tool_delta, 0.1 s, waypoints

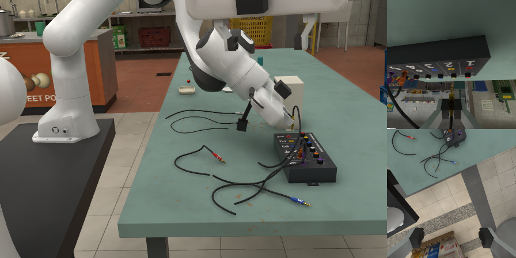R 91 71 496, 10 99 9, 90 -5 -44, 80. L 219 312 848, 70 70 -14, 19 0 98, 7. Camera 407, -1 36 93, 100 4 0

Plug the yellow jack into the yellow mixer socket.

R500500500 L507500507500500500493
